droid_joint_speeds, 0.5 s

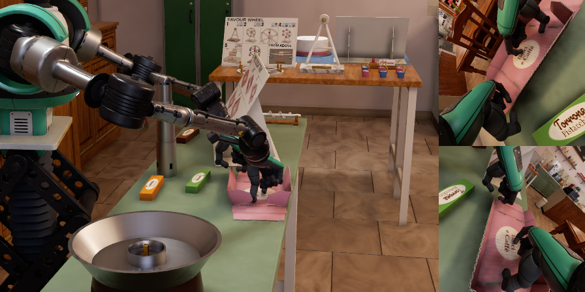R joints 74 39 -94 74 104 -39 -40, 552 -122 856, 0 0 -100, 46 89 0, 39, tips 15 10 113, 15 83 114, 6 44 74, -10 40 66, -21 39 60. L joints 58 27 -74 93 34 -78 39, 498 51 869, -10 27 -96, -92 35 20, 11, tips 17 -29 106, 18 -65 107, 6 -44 73, -10 -40 65, -21 -39 58. Torso joints 319. Camera 352 -1726 1454, 6 96 -28, 100 -6 0

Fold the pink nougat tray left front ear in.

[0.01, 0.01, 0.00, 0.02, -0.01, 0.00, 0.00, 0.60, 0.001, 0.002, 0.003, -0.002, 0.003, 0.003, 0.000, 0.000, 0.000, 0.000, 0.000, 0.000, 0.000, 0.000, 0.000, 0.02, -0.06, -0.05, -0.06, -0.05, -0.10, 0.20, 0.84, 0.000, 0.000, 0.000, 0.000, 0.000, 0.000, 0.000, 0.000, 0.000, 0.000, 0.000, 0.000, 0.000, 0.000, 0.000, -0.003]
